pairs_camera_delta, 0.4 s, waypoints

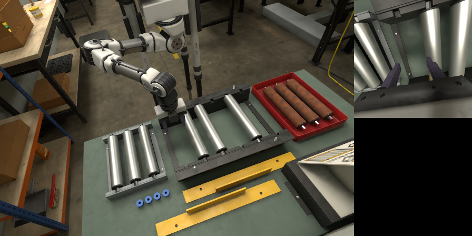R -9 31 801, 16 63 76, 94 -32 7, 64. Base. Camera 768, -15 -63 -76

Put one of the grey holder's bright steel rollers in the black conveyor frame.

position x=-107 y=+40 z=-3 rotation rx=+0.0 ry=-0.2 rz=+0.2 | base forward=+0 left=+0 turn_left=+0.0
